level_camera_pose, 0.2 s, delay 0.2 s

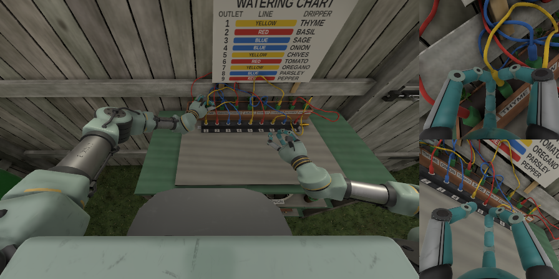R 298 470 382, -10 22 97, 99 0 10, 17, tips 0 -34 147, 8 4 147, -6 4 146. L -19 497 653, 39 14 91, 92 -3 -39, 7, tips 0 25 130, 6 2 132, -4 1 132. Base. Head 0 53. Camera 633, 0 80 60, 100 0 0
R575617346490522597599500510017t500500500i500500500m500500500 L495624413539514591592497461007t500500500i500500500m500500500 B500500500 E500500

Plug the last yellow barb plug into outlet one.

R574618346490522597599500510016t500499500i499500500m501500500 L495624413539516591592497461021t500486492i475510473m524510474
